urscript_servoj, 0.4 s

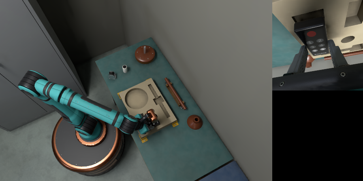R joints 47 -19 125 32 53 -63, 458 -281 930, 58 1 -81, -2 100 -1, 44. Camera 276 -624 2209, 14 41 -90, 91 -42 -5
servoj([0.8141, -0.3338, 2.1769, 0.5646, 0.9299, -1.0980])
rq_move(153)

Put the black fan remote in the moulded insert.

servoj([0.8160, -0.3321, 2.1851, 0.5690, 0.9228, -1.1054])
rq_move(176)
